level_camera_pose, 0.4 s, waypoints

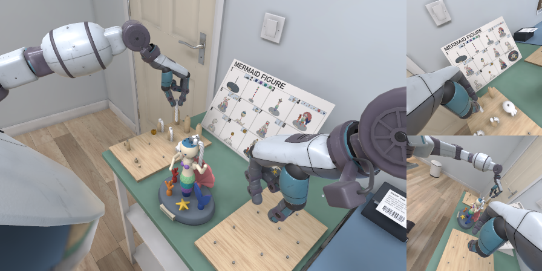R 134 337 268, 1 100 -2, -52 2 86, 8, tips 21 38 153, 23 78 155, 9 54 92. L -60 450 789, 7 98 -17, -90 -1 -44, 0, tips 22 -45 153, 25 -70 155, 9 -55 80. Camera 609, 5 60 80, 100 -8 0
R533584317501600498448502586008t500500500i500500500m500500500 L485613447507598483410499456000t500500500i500500500m500500500

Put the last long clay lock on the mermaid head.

L485605437497598480400499508000t501491497i501510497m500499499
